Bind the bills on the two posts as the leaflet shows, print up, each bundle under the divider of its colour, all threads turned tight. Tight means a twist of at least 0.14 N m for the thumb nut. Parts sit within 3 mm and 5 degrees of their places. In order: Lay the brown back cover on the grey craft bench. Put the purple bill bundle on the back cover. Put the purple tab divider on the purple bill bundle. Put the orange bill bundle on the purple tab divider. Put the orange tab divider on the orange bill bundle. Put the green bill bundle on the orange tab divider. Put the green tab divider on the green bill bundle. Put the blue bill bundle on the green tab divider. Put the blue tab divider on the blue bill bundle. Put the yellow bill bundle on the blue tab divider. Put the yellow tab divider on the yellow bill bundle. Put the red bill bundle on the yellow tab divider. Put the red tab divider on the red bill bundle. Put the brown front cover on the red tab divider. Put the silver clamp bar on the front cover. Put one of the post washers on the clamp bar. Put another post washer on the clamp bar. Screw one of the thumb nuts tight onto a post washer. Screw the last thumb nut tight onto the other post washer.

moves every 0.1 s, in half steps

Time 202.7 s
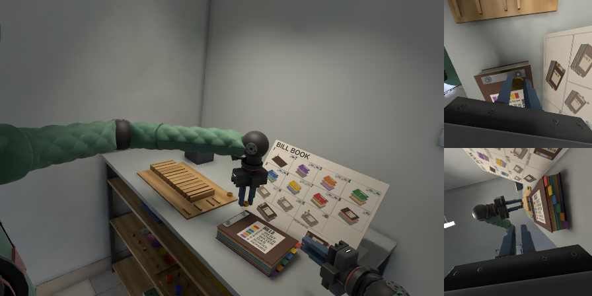C521 R567617396448507585505600495014e580585226 L534629452500600500593500536024e414588489

L498522501
L498520501
L497514499
L497508499
L497506499
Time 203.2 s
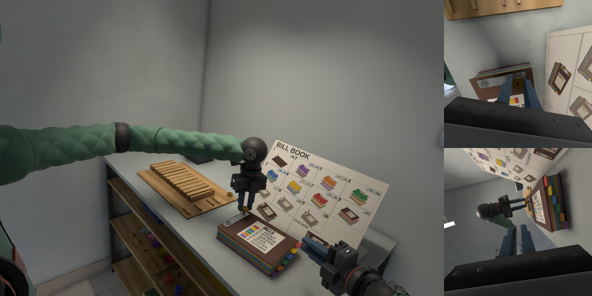C521 R567617396448507585505600495014e580585226 L534634452500600499593500536024e414591489

L497506499
L496508501
L496506501
L497506499
hold
hold
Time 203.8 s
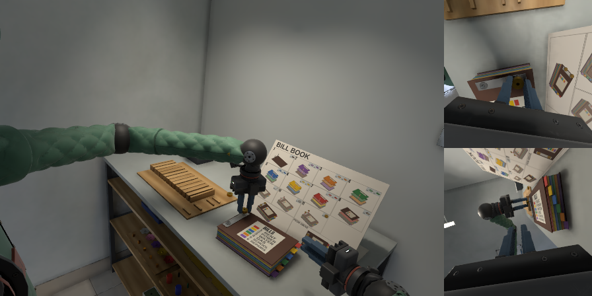C521 R567617396448507585505600495014e580585227 L534635453500600500593500536024e413592489

L497500499500544500500
L497500499500586500500
L497500499500602500500
L497500499499604498500
L497502499499608498500
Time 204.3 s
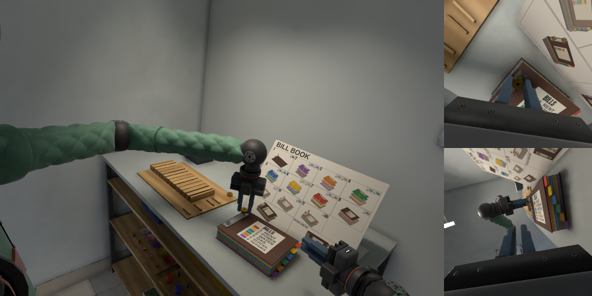C521 R567617396448507585505600495014e580585227 L534635453500600499592499460024e413590489

L497502499500608500500
L497502499502608499500
L497502499501606497500
L497502499500604500500
L497502499500606500500e510488498
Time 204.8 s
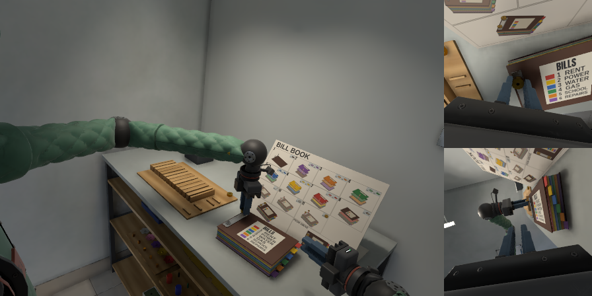C521 R567617396448507585505600495014e580585227 L534635452500600500518500402024e413586490

L497502499500604500500
L497502499500606500500
L497502499500606500500
L498502501500604500500
L498502501500606500500
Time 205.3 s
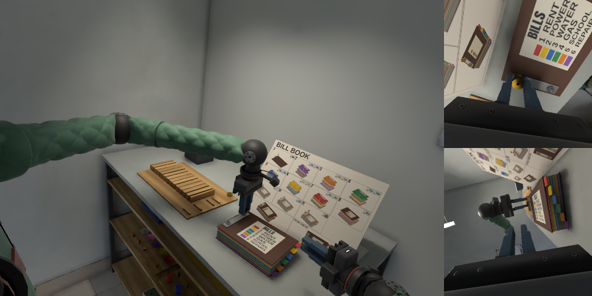C521 R567617396448507585505600495014e580585227 L534635452500600500430500429024e413583490

L498502501499606498500
L498502501499604498500
L498502501502604499500
L498502501502604499500
L498502501501608497500
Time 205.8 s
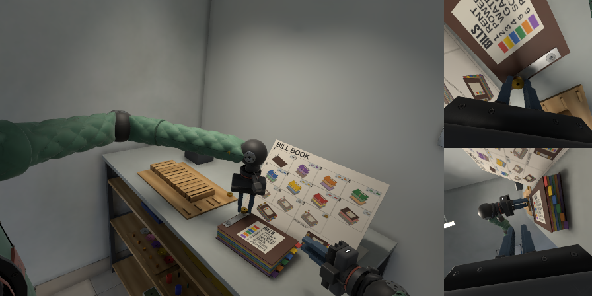C521 R567617396448507585505600495014e580585227 L534635452500600500401500517024e413581490

L498502501499608498500
L498502501500606500500e512490498
L498502501502606499500
L498502501502606499500
L498502501500604500500
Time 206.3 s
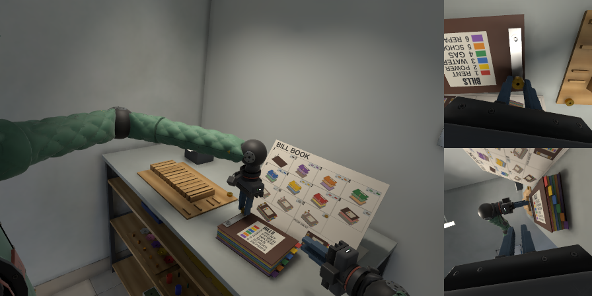C521 R567617396448507585505600495014e580585227 L534635452500600500458500591024e413578491

L498502501500596500510
L498502501500556500500
L498502501500504500500
L498502501500450500500
L497496499499410498500
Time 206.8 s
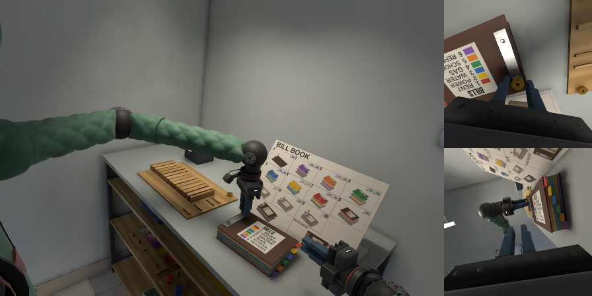C521 R567617396448507585505600495014e580585227 L534636453500600499467501594034e414578491

L497494499500390500500
L497496499500386500500
L497498499500388500500
L497498499500388500500
L498498501500388500500e511506496
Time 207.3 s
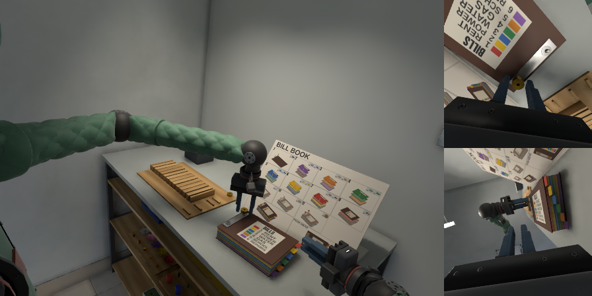C521 R567617396448507585505600495014e580585226 L534636452500600500402500519034e413581491

L498498501500388500500
L497496499500388500500
L496498500500390500500
L498498501500388500500
L498496501500390500500
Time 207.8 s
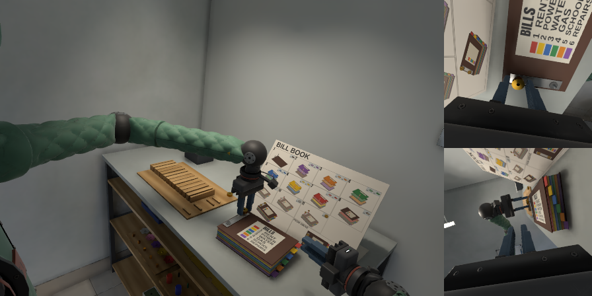C521 R567617396448507585505600495014e580585226 L535636453500600500433500426034e413582490

L497496499500388500500
L497498499500386500500
L497498499500386500500
L497498499500388500500
L498496501500388500500
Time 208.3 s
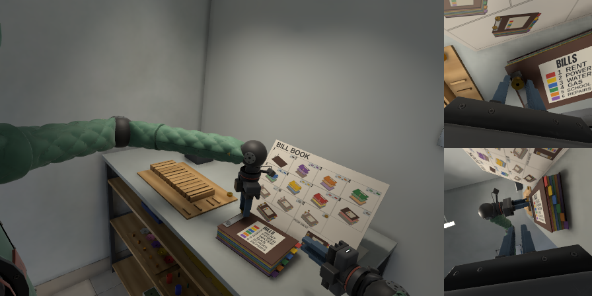C521 R567617396448507585505600495014e580585226 L534636452500600500530500405034e413586490

L498496501500390500500
L496498500500386500500
L496500500500386500500e511512494
L498496501500390500500
L498496501500390500500
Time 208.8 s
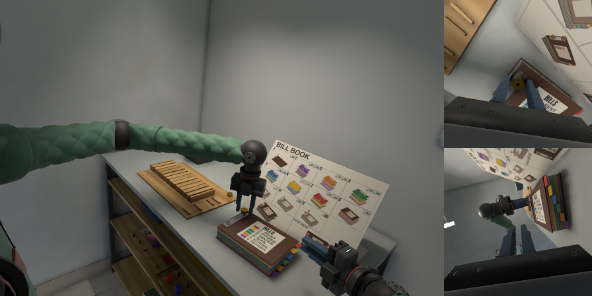C521 R567617396448507585505600495014e580585226 L534636452500600500597500477034e413589489

L497498499500386500500
L497498499500390500500
L497498499500388500500
L498498501500398500500
L498498501500432500500
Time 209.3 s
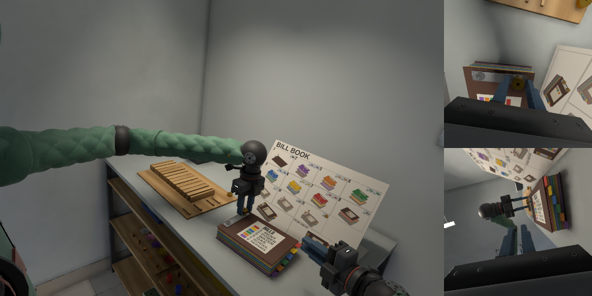C521 R567617396448507585505600495014e580585226 L535636452500600500574500567034e414594488

hold
hold
hold
L496496500500508500466
L496496500500522500500
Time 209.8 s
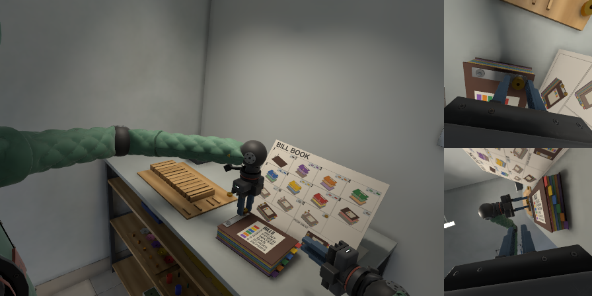C521 R567617396448507585505600495014e580585226 L534636452500600500574500567034e414594488

L498496501500556500500
L498498501500590500500
L498498501499608498500
L498498501499614498500
L498498501500612500500
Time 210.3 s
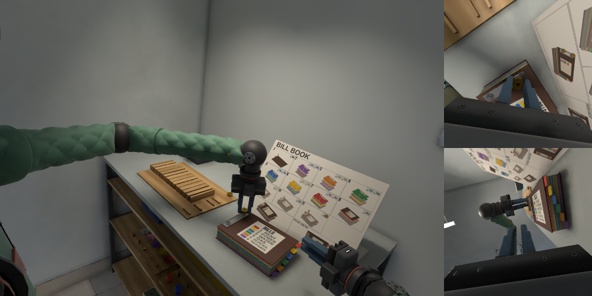C521 R567617396448507585505600495014e580585227 L534636452500600499599500487022e413591489

L498498501502612499500e511480500
L498498501501612497500
L498498501499610498500
L498498501500614500500
L498498501501612497500
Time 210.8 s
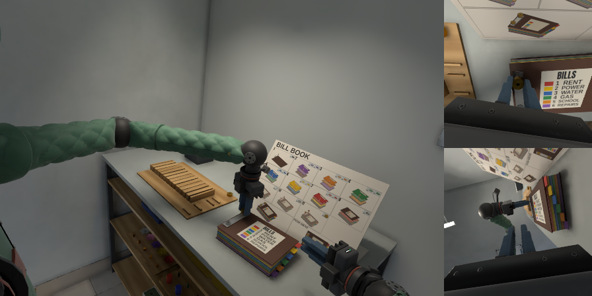C521 R567617396448507585505600495014e580585227 L534636452500600500539500408022e413586490

L498498501499610498500
L498498501500610500500
L497498499501612497500
L497498499499612498500
L497498499500610500500
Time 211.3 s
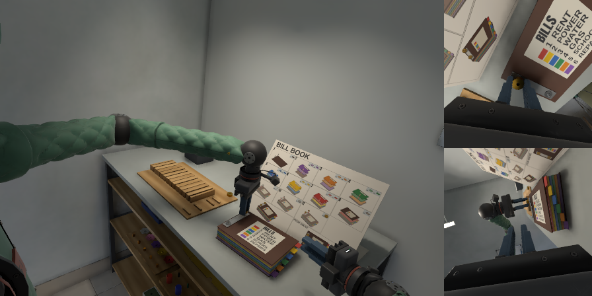C521 R567617396448507585505600495014e580585227 L534636452500600499442500418022e413584490

L497498499500614500500
L497498499500612500500e512488498
L497498499500612500500
L497498499500612500500
L497498499499612498500
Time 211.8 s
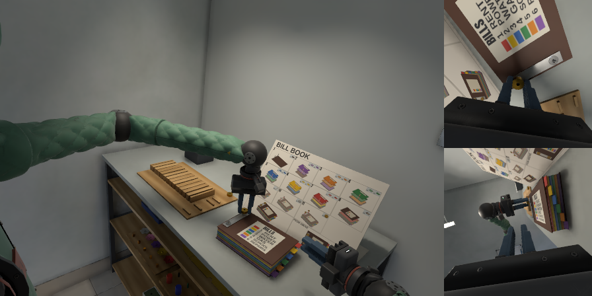C521 R567617396448507585505600495014e580585226 L534636452500600500400500508022e413580491

L497498499499614498500
L497498499502614499500
L497498499501614497500
L497498499499610498500
L497498499500610500500
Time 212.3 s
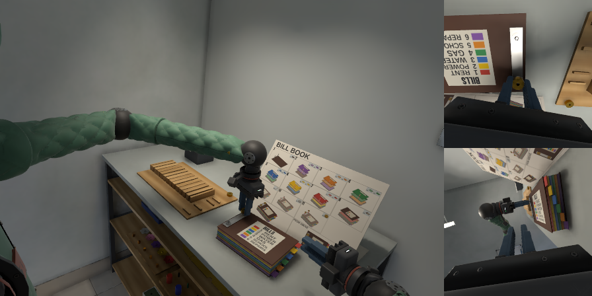C521 R567617396448507585505600495014e580585226 L534636452500600500456500590022e413579491

L497498499500602500512
L497498499500560500500
L497498499500504500500e509500496
L498498501500446500500e509500496
L498496501500408500500
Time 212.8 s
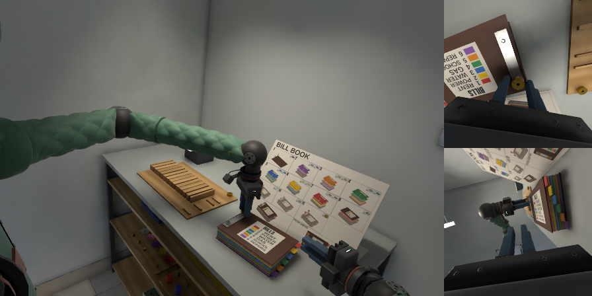C521 R567617396448507585505600495014e580585226 L535636452500600500466500594034e414577491

L496498500500392500500
L496498501500388500500
L498496501499390498500
L498496501499388498500
L497498499498388501500
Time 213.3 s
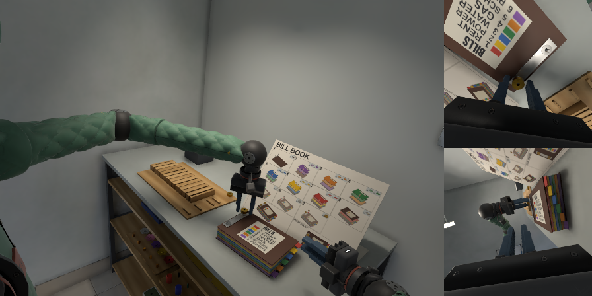C521 R567617396448507585505600495014e580585227 L534636452500600500402500518034e413580491

L497498499498388501500
L498498501500390500500
L498496501500390500500
L497498499500390500500e511508496
L496498500500390500500
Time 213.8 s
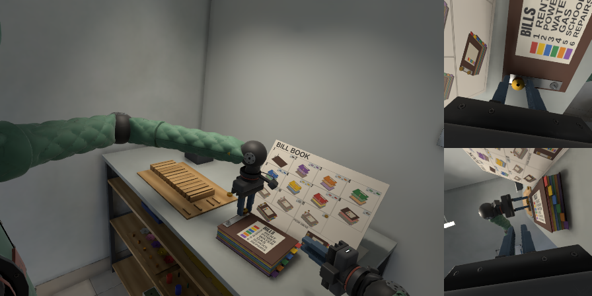C521 R567617396448507585505600495014e580585226 L534636452500600500434500425034e413583490

L496496500500388500500
L498496501500388500500
L498498501500388500500
L497498499500390500500
L497498499500390500500
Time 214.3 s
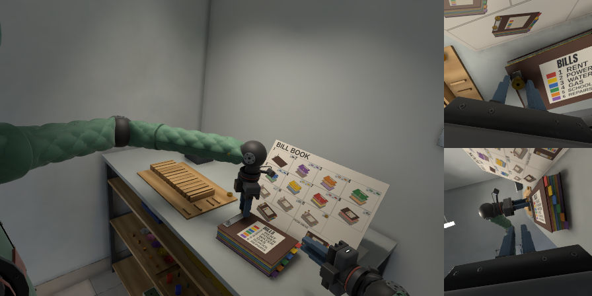C521 R567617396448507585505600495014e580585226 L534636452500600500530500405034e413586490

L498496501500388500500
L498496501500388500500
L497498499500388500500
L497498499500388500500
L498496501500388500500e511512494
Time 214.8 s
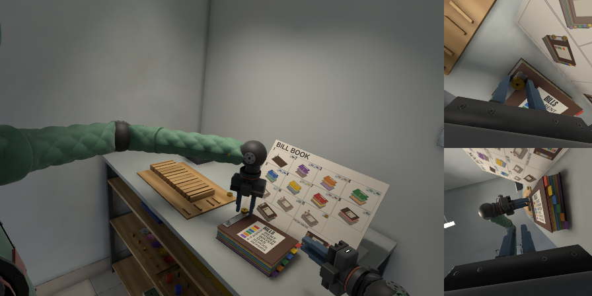C521 R567617396448507585505600495014e580585226 L534636452500600500597500477034e413590489

L498498501500388500500
L496498500500388500500
L496498500498388501500
L498496501498396501500
L498498501500432500500
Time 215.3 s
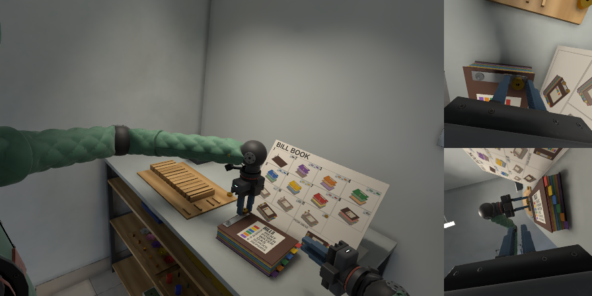C521 R567617396448507585505600495014e580585226 L534636452500600499574501568034e413594488

hold
L497496499500496500500
hold
hold
L496498501500508500466
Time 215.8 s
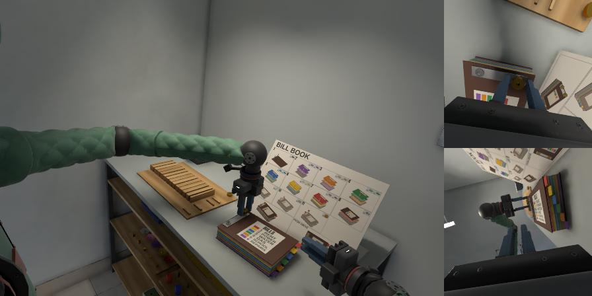C521 R567617396448507585505600495014e580585226 L534636452500600499571500570034e414594488

L496498501500522500500
L498498501499558498500
L498498501501592497500
L498498501502608499500
L498498501500610500500
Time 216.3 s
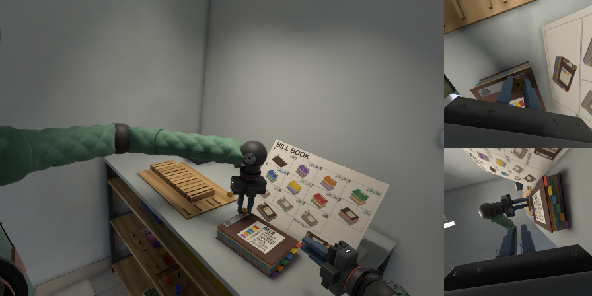C521 R567617396448507585505600495014e580585227 L534636452500600500600500508022e413592489

L498498501500612500500
L498498501501610497500e506486500
L498498501501610497500
L498498501502612499500
L497498499500614500500
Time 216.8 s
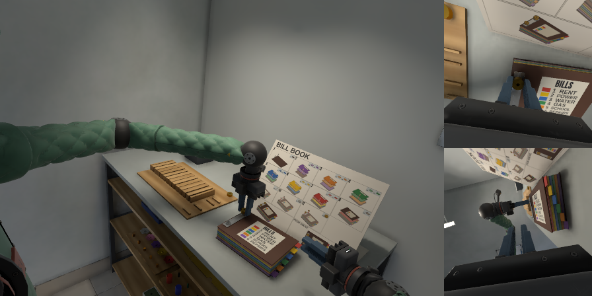C521 R567617396448507585505600495014e580585227 L534636452500600500557500418022e413588489

L497498499499612498500
L497498499499610498500
L498498501500610500500
L498498501500612500500
L497498499499612498500
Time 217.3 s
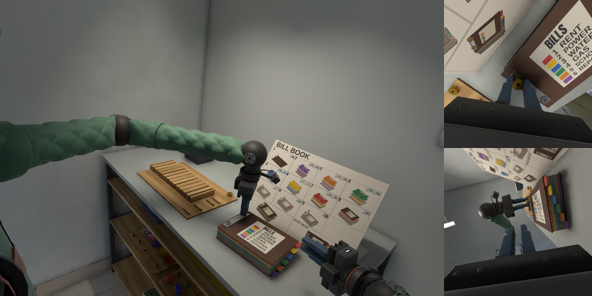C521 R567617396448507585505600495014e580585227 L534637452500600500460499408022e413585490

L498498501499614498500
L498498501499614498500e508488499
L498498501501612497500
L497498499501612497500
L498498501500612500500
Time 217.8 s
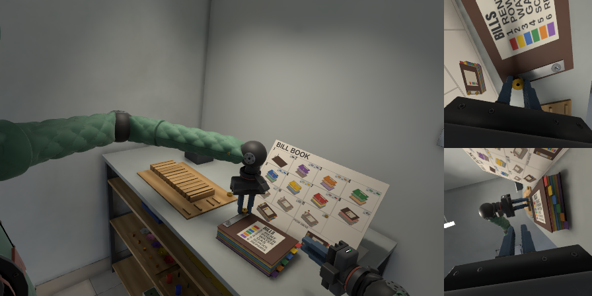C521 R567617396448507585505600495014e580585227 L534637452500600500401500489022e413581490

L497498499500612500500
L497498499499610498500
L497498499499614498500
L497498499499614498500
L497498499499610498500
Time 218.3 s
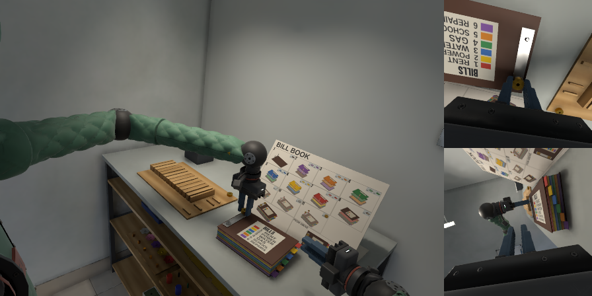C521 R567617396448507585505600495014e580585227 L534637452500600500439500579022e413579491

L497498499499612498500
L497498499499602498512
L497498499500560500500
L498498501500502500500e507500497
L498496501499448498500e507502497
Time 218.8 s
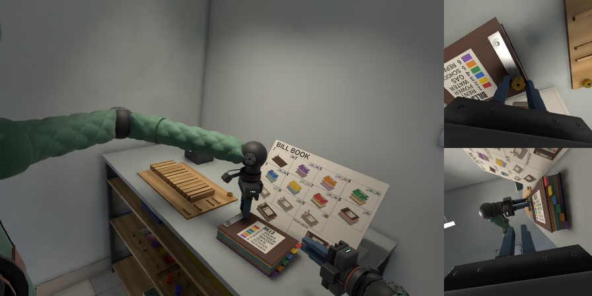C521 R567617396448507585505600495014e580585227 L535637452500600500483500599034e414578491

L496496501499408498500
L496498500500390500500
L498496501500388500500
L498496501500388500500
L497498499500388500500
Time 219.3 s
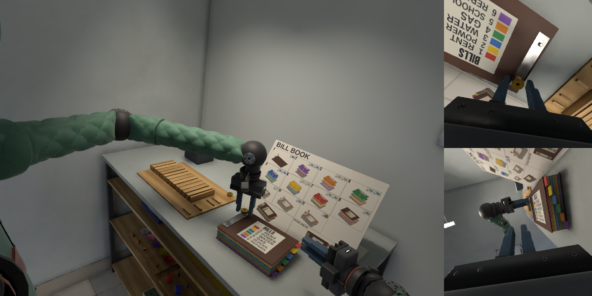C521 R567617396448507585505600495014e580584227 L534637453500600500408500539034e413580491

L497498499498388501500
L497498499498386501500
L498496501500390500500e511508496
L498496501500388500500
L497496499500390500500
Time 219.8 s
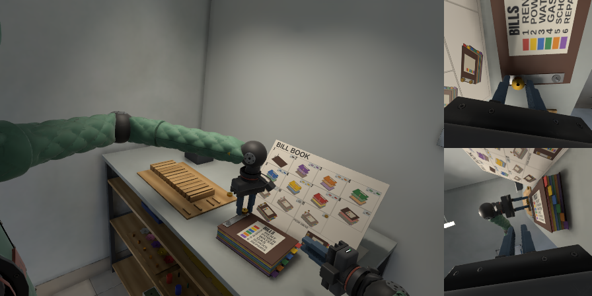C521 R567617396448507585505600495014e580585226 L534637452500600499419500441034e413582490

L497498499500386500500
L497498499500388500500
L496498501500390500500
L496498501500388500500
L498498501500388500500
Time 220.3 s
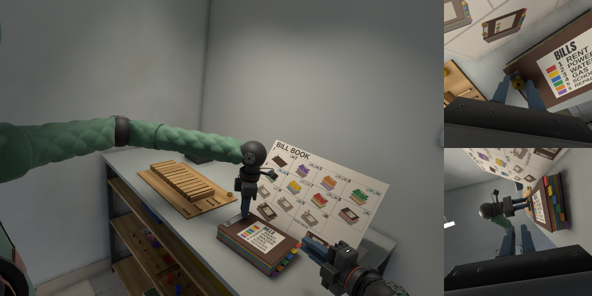C521 R567617396448507585505600495014e580585226 L534637453500600499510499401034e413585490

L497496499500390500500
L497496499500390500500e511514494
L497498499500388500500
L497498499500386500500
L497498499500390500500
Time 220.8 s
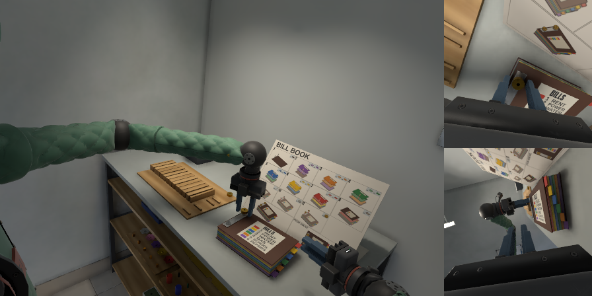C521 R567617396448507585505600495014e580585227 L534637452500600500590500457034e413589489

L498496501500386500500
L498498501498388501500e511514494
L498498501498388501500
L498496501500388500500
L496498500500398500500
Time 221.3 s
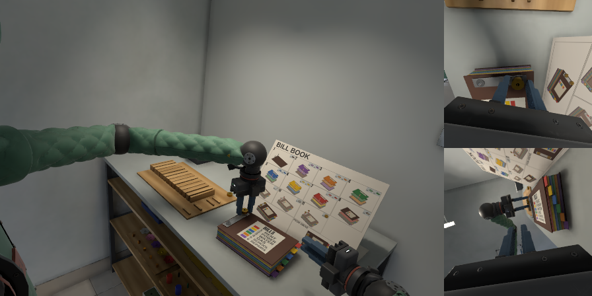C521 R567617396448507585505600495014e580585227 L535637452500600500583500555034e413593489

L496498500500436500500
L498498501500474500500
hold
hold
L496496500500510500466
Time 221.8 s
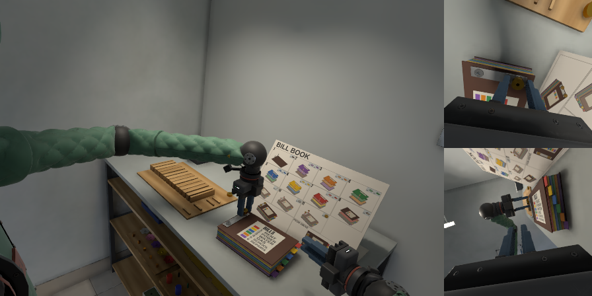C521 R567617396448507585505600495014e580585227 L535637452500600500571500570034e413594488

L496496500500522500500
L497498499500556500500
L498498501500592500500
L498498501500608500500
L498498501500612500500
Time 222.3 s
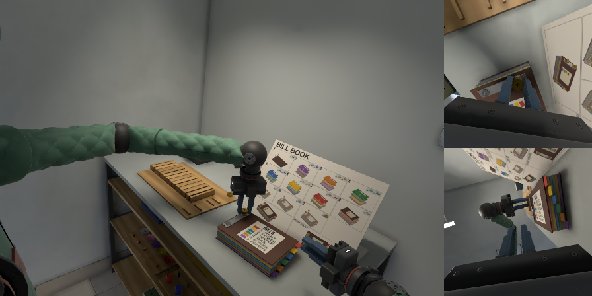C521 R567617396448507585505600495014e580585227 L534637452500600499600500508024e413592489

L498498501499610498500
L497498499501612497500
L497498499502614499500
L497498499500612500500
L497498499499610498500e506488500
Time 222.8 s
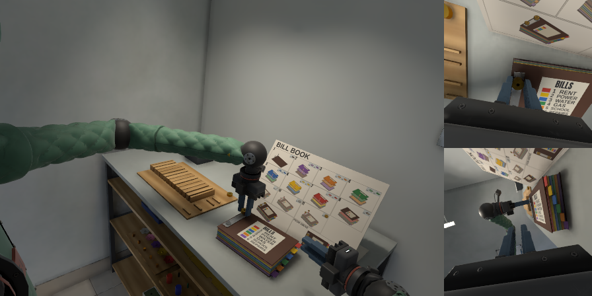C521 R567617396448507585505600495014e580585227 L534637452500600500558500418024e413588489

L497498499499612498500
L496498501500612500500
L498498501500612500500
L498498501500610500500
L498498501500612500500
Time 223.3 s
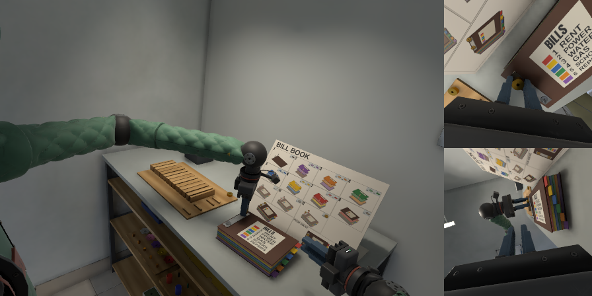C521 R567617396448507585505600495014e580585227 L534637452500600499460499408024e413584490

L498498501499614498500
L498498501499612498500
L496498501502610499500
L496498501502612499500e510488498
L498498501500614500500
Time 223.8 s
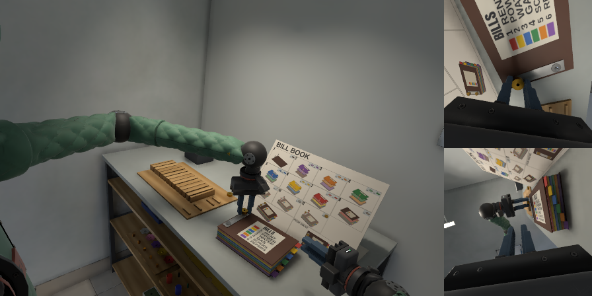C521 R567617396448507585505600495014e580585227 L534637452500600500401500487024e413581490

L498498501499610498500
L498498501499614498500
L496498501502610499500
L498498501501614497500
L498498501500612500500
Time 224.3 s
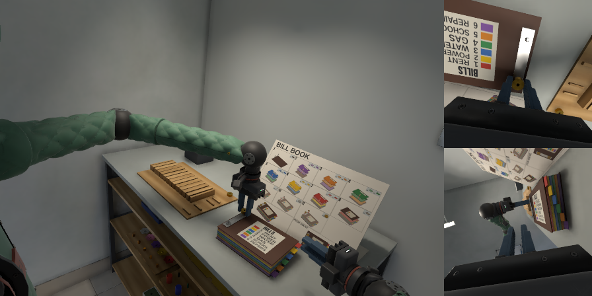C521 R567617396448507585505600495014e580585227 L534637452500600500439500580024e413579491

L498498501500614500500
L498498501499600498510
L498498501499560498500
L498498501500504500500
L498498501500448500500e511504496
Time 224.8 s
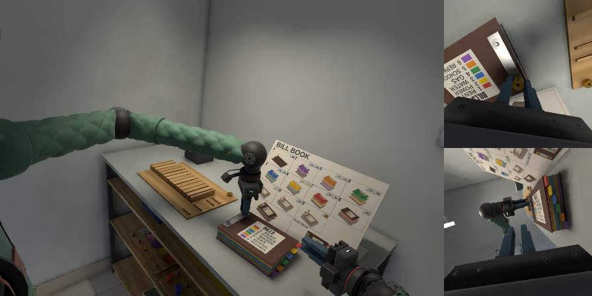C521 R567617396448507585505600495014e580585227 L534637452500600499483501599024e413578491

L498498501500408500500
L498498501500390500500
L498498501500388500500
L497498499500388500500
L497496499500388500500
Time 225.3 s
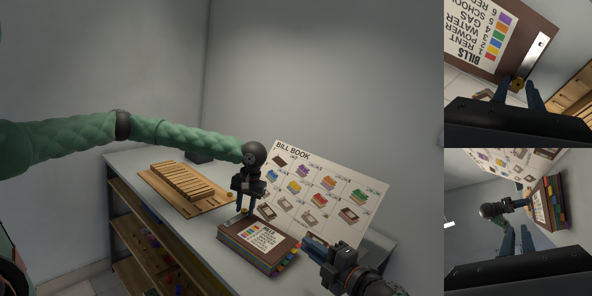C521 R567617396448507585505600495014e580585227 L535637452500600500408500539034e413580491

L496498500500388500500e511508496
L496498500500390500500
L497496499500388500500
L497498499500386500500
L498498501500388500500
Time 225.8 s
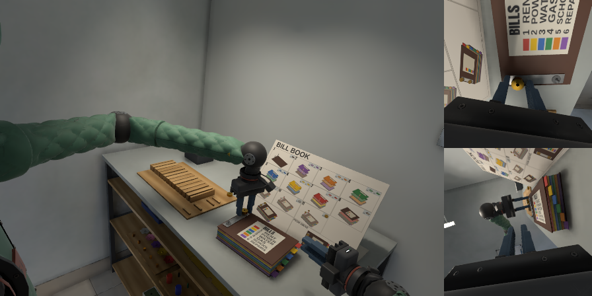C521 R567617396448507585505600495014e580585226 L534637452500600500419500441034e413582490

L498496501500390500500
L497496499500388500500
L497498499500388500500
L498498501500388500500
L498498501500388500500
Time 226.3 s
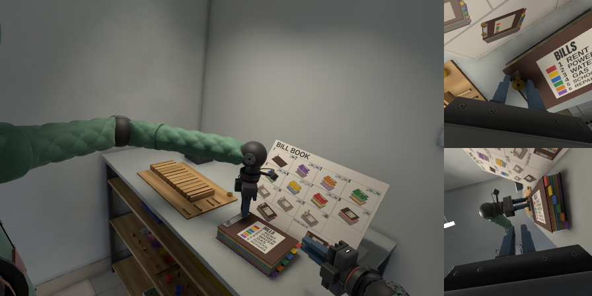C521 R567617396448507585505600495014e580585226 L534637452500600499510500401034e413585490

L497498499500388500500
L497496499500390500500e509512495
L497496499500388500500
L496498501500390500500
L496500500500388500500
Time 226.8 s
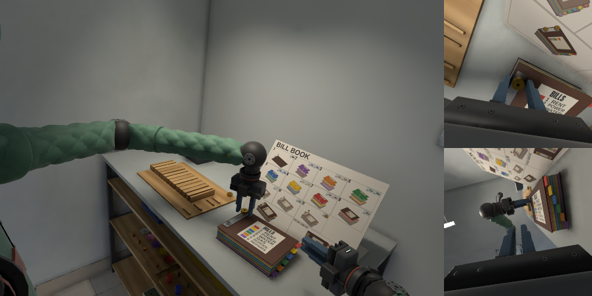C521 R567617396448507585505600495014e580585227 L534637452500600499590500457034e413589489

L498496501500390500500
L500496500500388500500
L497498499500388500500
L497498499500386500500e511514494
L496498501500394500500
